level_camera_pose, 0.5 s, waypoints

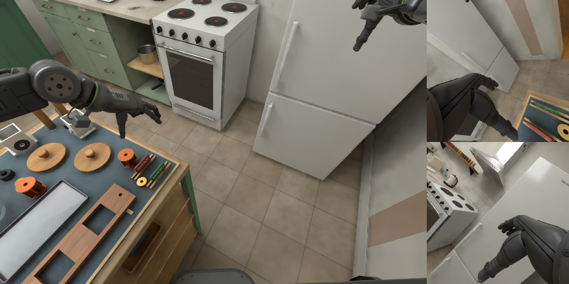R 311 177 454, 7 87 49, 12 -50 86, 81, tips 13 -10 103, 18 89 104, 3 90 105, -11 90 102, -24 88 86. L -193 386 348, 5 100 0, -85 4 -53, 81, tips 13 11 103, 20 -89 104, 5 -90 105, -8 -33 56, -18 -33 50. Base. Head -2 52. Camera 561, 0 79 61, 100 0 0
R578544364507587549512450586081t500500500i500500500m500500500r500500500l500500500 L452597337505600500415504447081t500500500i500500500m500500500r500500500l500500500 B500500500 E500500

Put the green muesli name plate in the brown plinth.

Ll501501500 B499502491
